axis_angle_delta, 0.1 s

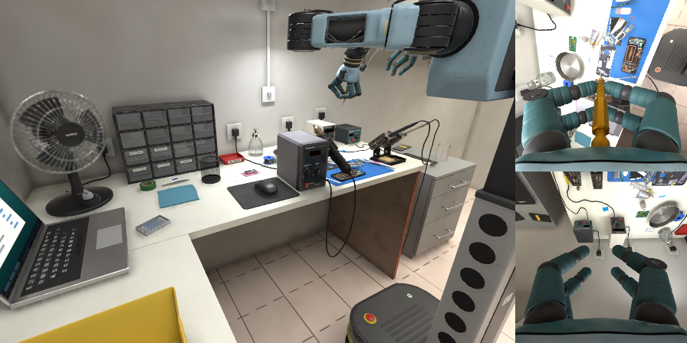R 476 -218 1172, 57 1 -82, 0 100 0, 30, tips 18 -23 131, 19 23 131, -19 23 131, -19 -23 131. L 465 78 1071, 30 -8 -95, -94 -18 -29, 4, tips 19 10 109, 19 -11 109, -19 -6 107, -19 6 107. Base. Camera -335 847 1214, 83 -41 -39, -45 -89 -2

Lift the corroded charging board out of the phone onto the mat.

right position: 0.0 0.0 0.0; rotation: -0.81 0.39 -0.43 0.1; gripper: 3.0; index: 0.0 0.0 0.0; middle: 0.0 0.1 0.0; ring: 0.0 -0.1 0.0
left position: -0.2 4.5 4.6; rotation: 0.08 -0.31 -0.95 30.6; gripper: 0.0; thumb: 0.0 -0.4 -0.3; index: 0.0 0.7 -0.5; middle: 0.0 0.4 -0.3; ring: 0.0 -0.4 -0.3
base: 0.0 0.0 0.0
